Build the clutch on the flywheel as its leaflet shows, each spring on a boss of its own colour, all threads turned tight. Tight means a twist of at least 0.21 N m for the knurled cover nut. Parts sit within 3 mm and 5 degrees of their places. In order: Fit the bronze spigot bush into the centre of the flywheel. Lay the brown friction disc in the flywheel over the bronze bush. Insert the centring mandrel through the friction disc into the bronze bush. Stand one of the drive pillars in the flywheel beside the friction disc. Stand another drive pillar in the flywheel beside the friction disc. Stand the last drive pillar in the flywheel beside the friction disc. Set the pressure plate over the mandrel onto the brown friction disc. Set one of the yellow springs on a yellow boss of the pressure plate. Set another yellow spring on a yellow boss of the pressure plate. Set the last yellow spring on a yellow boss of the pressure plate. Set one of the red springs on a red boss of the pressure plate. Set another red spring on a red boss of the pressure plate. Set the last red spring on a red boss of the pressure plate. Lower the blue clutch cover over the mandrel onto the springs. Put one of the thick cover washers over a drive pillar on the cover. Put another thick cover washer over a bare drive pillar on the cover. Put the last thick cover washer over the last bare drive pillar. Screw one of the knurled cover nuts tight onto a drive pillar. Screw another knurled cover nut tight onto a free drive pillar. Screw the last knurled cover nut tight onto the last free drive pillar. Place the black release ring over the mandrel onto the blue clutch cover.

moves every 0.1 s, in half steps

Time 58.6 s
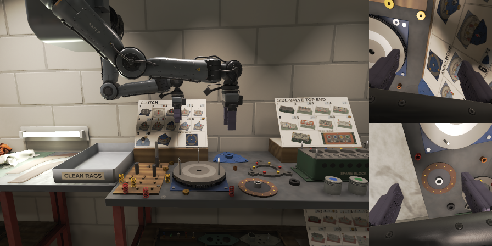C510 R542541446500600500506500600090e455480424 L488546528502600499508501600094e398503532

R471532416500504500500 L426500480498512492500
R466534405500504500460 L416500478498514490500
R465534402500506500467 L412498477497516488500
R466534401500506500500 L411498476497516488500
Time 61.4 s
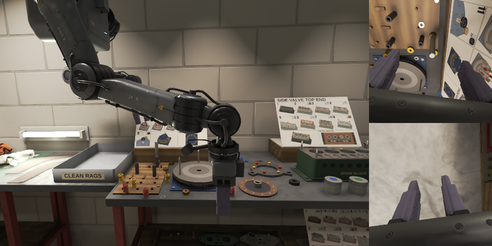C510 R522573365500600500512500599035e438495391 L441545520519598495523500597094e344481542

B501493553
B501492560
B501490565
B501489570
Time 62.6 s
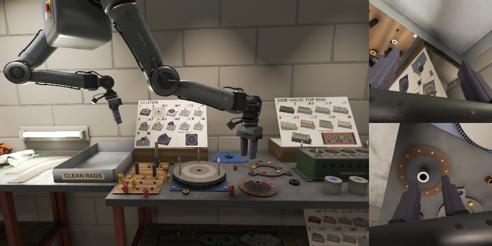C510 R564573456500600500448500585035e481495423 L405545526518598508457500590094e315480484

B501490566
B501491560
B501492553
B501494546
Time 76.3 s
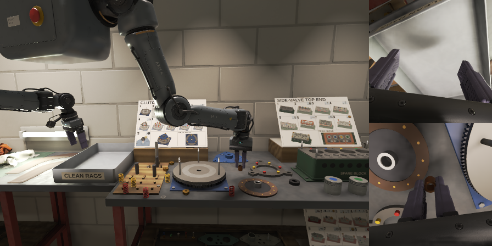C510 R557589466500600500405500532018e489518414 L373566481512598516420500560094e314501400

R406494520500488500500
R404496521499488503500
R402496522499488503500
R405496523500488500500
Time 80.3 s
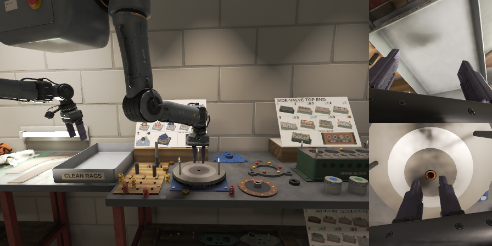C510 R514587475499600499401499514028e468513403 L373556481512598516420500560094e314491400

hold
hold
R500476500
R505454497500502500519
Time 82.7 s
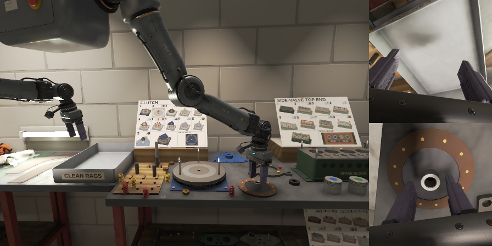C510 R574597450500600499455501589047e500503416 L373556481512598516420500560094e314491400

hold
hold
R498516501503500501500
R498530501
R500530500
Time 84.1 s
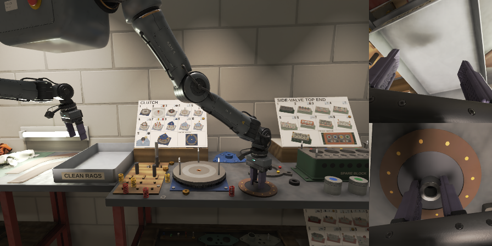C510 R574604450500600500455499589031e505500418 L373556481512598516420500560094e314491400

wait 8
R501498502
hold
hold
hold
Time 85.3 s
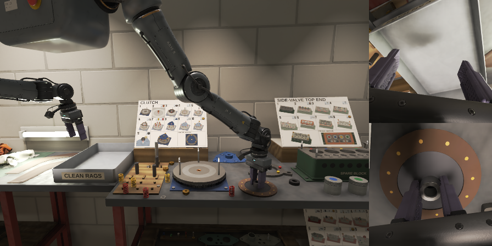C510 R574604450500600500455500589031e505500418 L373556481512598516420500560094e314491400

R501474502
R501448502
R502424499
R499402498
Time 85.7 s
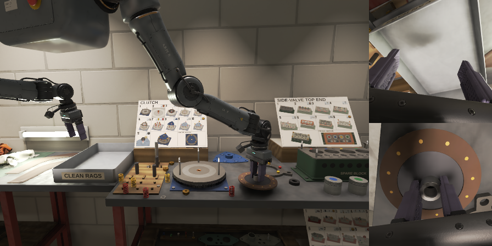C510 R573594450500600500455499589031e498504415 L373556481512598516420500560094e314491400

R493394503
R480400509
R452422520
R424446531
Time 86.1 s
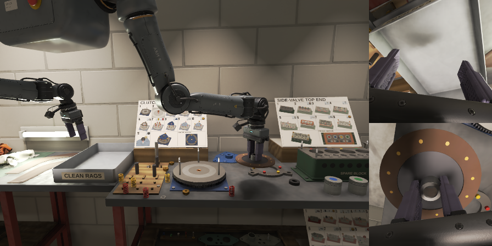C510 R568573453500600501455500589031e487509414 L373556481512598516420500560094e314491400

R408468539
R405478543
R405482543
R404484541
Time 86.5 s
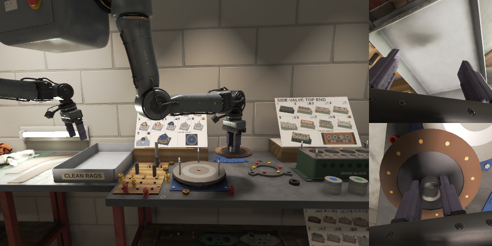C510 R547567461500600500455500589031e472512411 L373556481512598516420500560094e314491400

R404486541
R404486541
R404488541
R410496538
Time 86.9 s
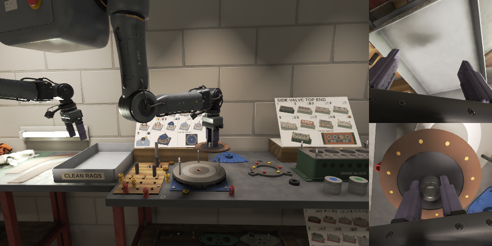C510 R526565470500600500455500589031e462513405 L373556481512598516420500560094e314491400

R430520531
R453542522
R476556511
R492564506
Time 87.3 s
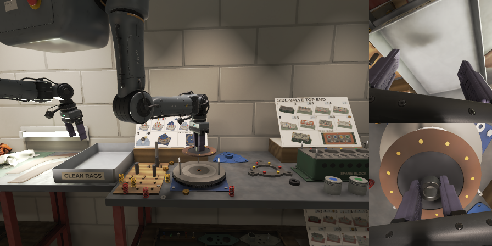C510 R514573475500600500455500589031e461513402 L373556481512598516420500560094e314491400

R499566503
R501562502
R502552499
R502538499
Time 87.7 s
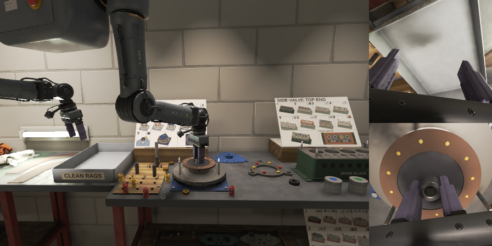C510 R514587476500600500455500589031e463513403 L373556481512598516420500560094e314491400

R502518499
hold
hold
R500506500
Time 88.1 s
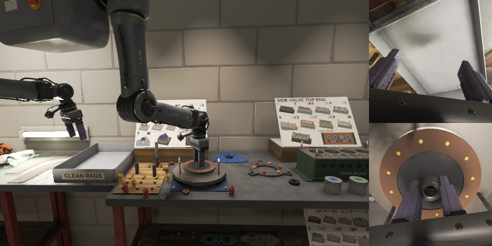C510 R514590476500600500455499589031e463513404 L373556481512598516420500560094e314491400

R500514500
R500514500
R503512501
hold
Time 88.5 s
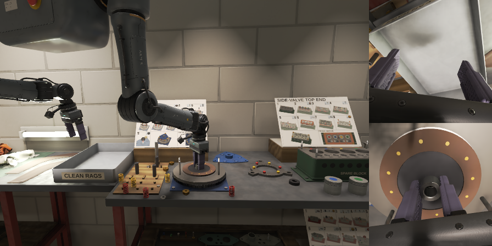C510 R514594475500600500455500589031e464513404 L373556481512598516420500560094e314491400

hold
hold
hold
R500502500500500500510
R500502500500500500509
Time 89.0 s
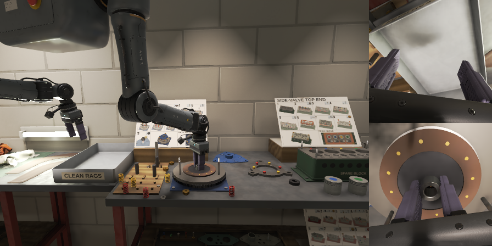C510 R514594475500600500455499589031e464513404 L373556481512598516420500560094e314491400

R501500502
hold
hold
R499500498
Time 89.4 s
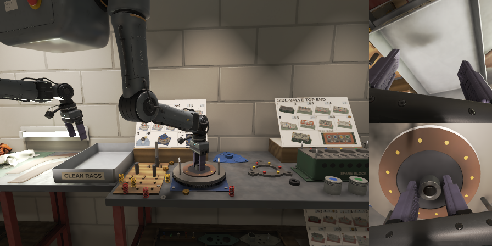C510 R514594476500600500455499589040e464513405 L373556481512598516420500560094e314491400

hold
hold
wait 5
R499480498
R496456502500498500493
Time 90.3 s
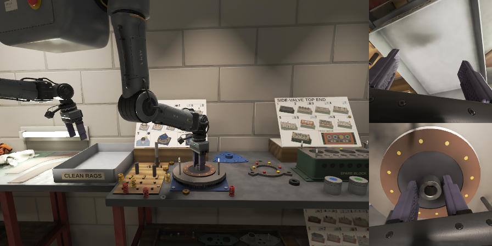C510 R514593475500600500455499589040e464513404 L373556481512598516420500560094e314491400

R487436510500496500500
R474426521500492500500
R453440536500488500500
R434460549498482501500
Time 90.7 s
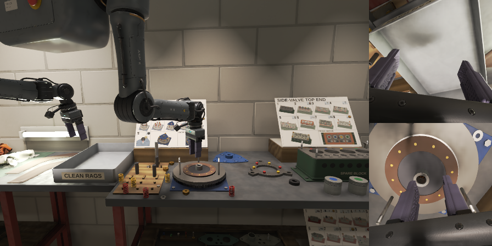C510 R508578480500600501449499586033e462513402 L373556481512598515420500560094e314491400

R425474557498480501500
R424480560500480500500
R424484558500478500500
R422484559501478502500
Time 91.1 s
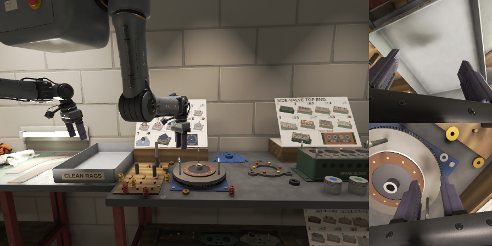C510 R491573493500600500436500577033e464513407 L373556481512598516420500560094e314491400

R422484559501480502500
R423484561500480500500
R423484561500478500500
R424484558501478502500
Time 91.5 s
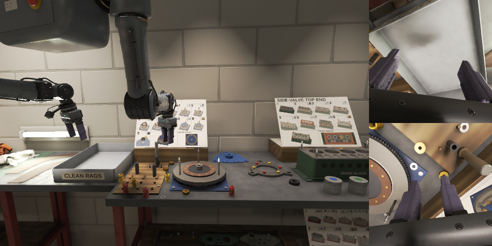C510 R474570506500600500424500565033e464512416 L373556481512598516420500560094e314491400

R428488554501480502500
R436494548500484500500
R454502535500488500500
R474510521500492500500
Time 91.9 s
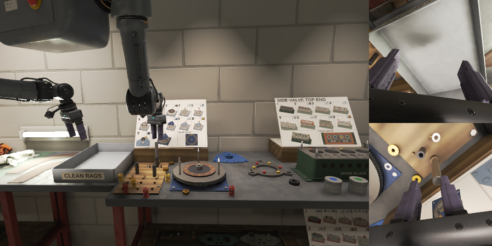C510 R460569517500600500417500555033e462510426 L373556482512598516420500560094e314491400

R488508508
hold
hold
hold
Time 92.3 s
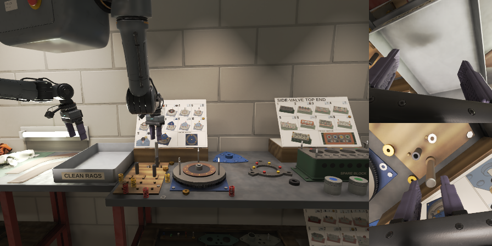C510 R458570518500600500416500554033e462510427 L373556481512598516420500560094e314491400

R501522502
R502542504
R501544502
R500536500501502502467
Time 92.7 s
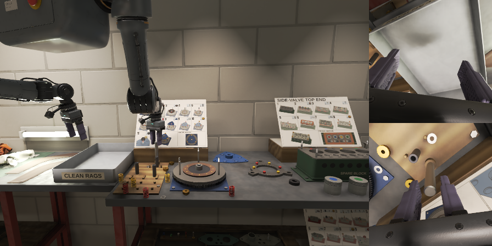C510 R459577518500600500416500554033e462509429 L373556481512598516420500560094e314491400

R500522500
R500508500500500500500
hold
hold
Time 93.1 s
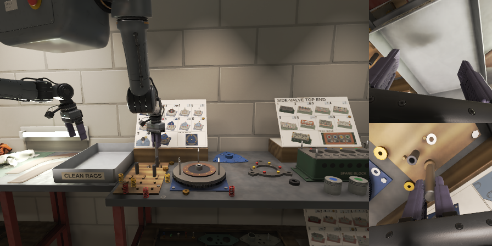C510 R459579518500600500416500555017e462509429 L373556481512598516420500560094e314491400

hold
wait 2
R500478500
R502452499
R505426497500502500500
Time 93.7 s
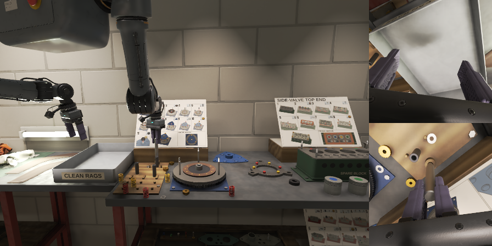C510 R459572518500600500416500555017e462510428 L373556481512598516420500560094e314491400

R514412491500506500500
R536424474500514500500
R558448455500524500500
R574476441500530500500e504510452
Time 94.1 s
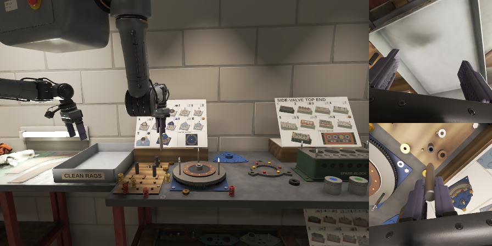C510 R468558511499600501425499566017e463511422 L373556481512598515420500560094e314491400

R579494438500532500500
R582500439500534500500
R582500439499534498500
R581500437497532499500
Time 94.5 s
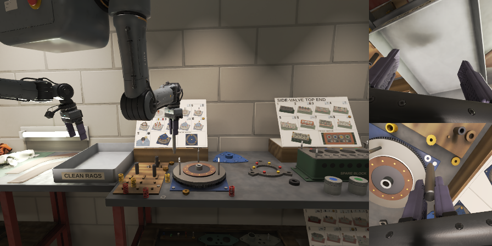C510 R487558497500600500444500583017e463513411 L373556481512598515420500560094e314491400

R583502437500532500500
R582502439500534500500
R580502440500534500500
R577502444500530500500
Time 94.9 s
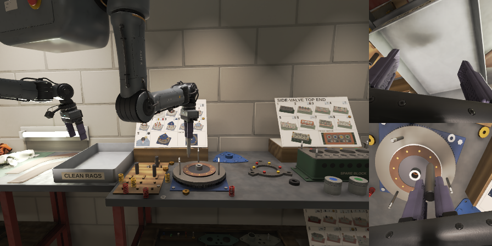C510 R505559483499600501467499594017e462513404 L373556481512598515420500560094e314491400

R568506448499528498500
R548514462499520498500
R528518480500510500500
R510512493500504500500
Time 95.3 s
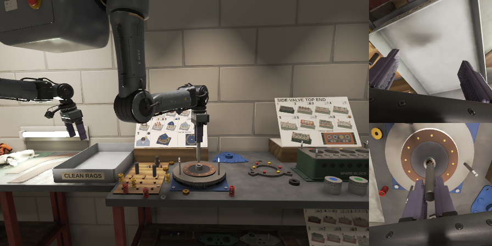C510 R514562476499600501479499598017e462513402 L373556481512598516420500560094e314491400

hold
hold
hold
R501508502
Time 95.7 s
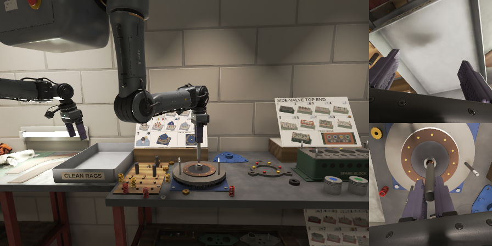C510 R514562476500600501479499598017e462513402 L373556481512598516420500560094e314491400

R501518502
R500522500
R500524500
R500524500
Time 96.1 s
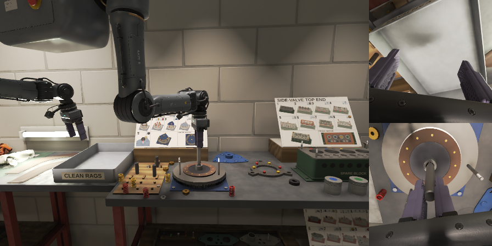C510 R514568476500600500479500598017e462513402 L373556481512598516420500560094e314491400

R500522500
R500520500
R500522500
R500522500
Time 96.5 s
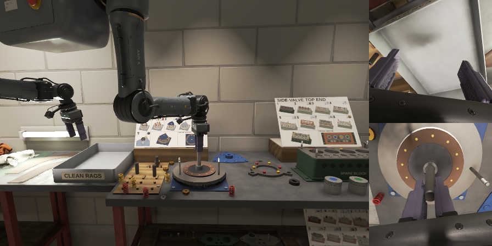C510 R514573476500600500479500598017e461513402 L373556481512598516420500560094e314491400

R500522500
hold
R501502502
hold
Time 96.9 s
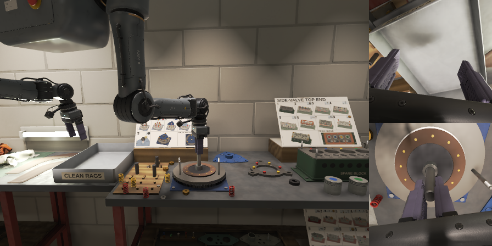C510 R514576476500600500479500598017e461513402 L373556481512598516420500560094e314491400

R500498500
R500500500500500500510
R500502500500500500509
hold
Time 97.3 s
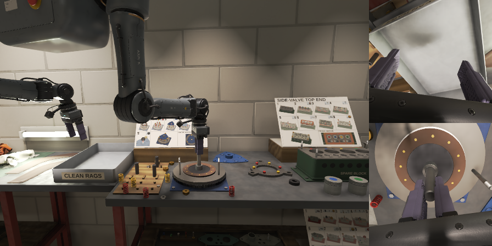C510 R514576476500600500479500598017e461513403 L373556481512598516420500560094e314490400

hold
hold
hold
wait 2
R500478500
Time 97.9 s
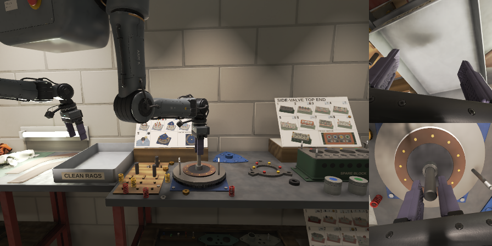C510 R514576476500600500479500598026e461513402 L373556481512598516420500560094e314491400

R498450501
R494426501
R483418501498498501507
R452444507498492501500
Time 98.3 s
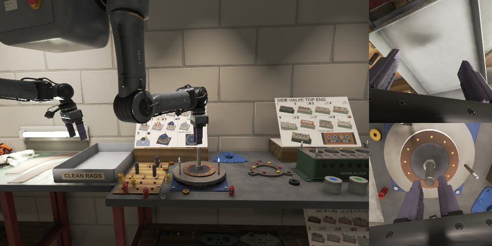C510 R512561476500600500478500598026e462513401 L373556481512598516420500560094e314491400

R419480512500486500500
R402512513500484500500
R402530513498484501500
R405538514498484501500
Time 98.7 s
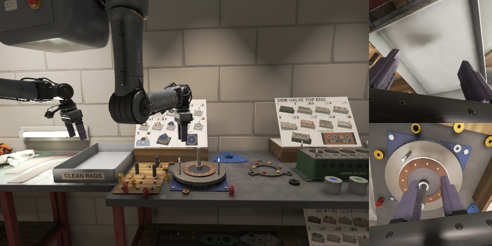C510 R493562479500600499467500595033e460513395 L373556481512598515420500560094e314491400

R403538515500484500500
R403538515501484502500
R403538515501484502500
R403538515500484500500
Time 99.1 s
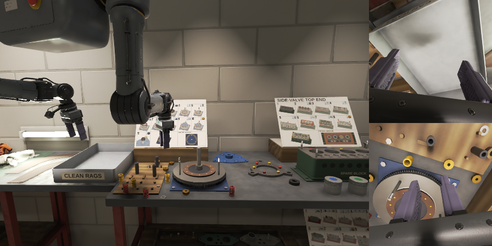C510 R471570482500600499456501590033e462512392 L373556481512598516420500560094e314491400

R403536515500484500500
R405536514501484502500
R405538514501484502500
R413540512501486502500
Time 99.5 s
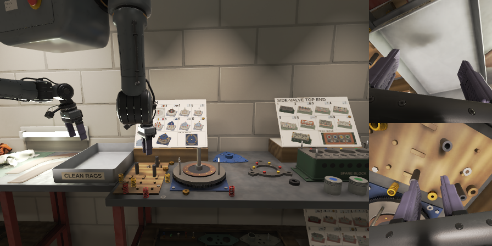C510 R450579485500600499445501584033e464513397 L373556481512598516420500560094e314491400

R426540511501488502500
R451538508500492500500
R475532503500496500500
R492516502
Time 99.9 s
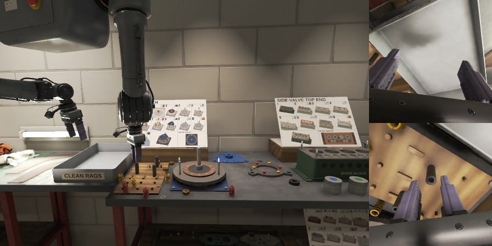C510 R438587487500600499440501580033e462513402 L373556482512598516420500560094e314491400

hold
hold
R501520502
R501538502503500501500e503500505
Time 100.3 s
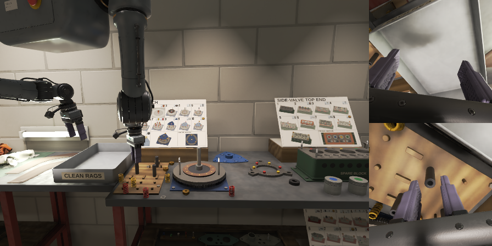C510 R438589487500600499440501580033e461513402 L373556481512598516420500560094e314491400

R502538499
R504530498500500500467
R500518500
R498506501
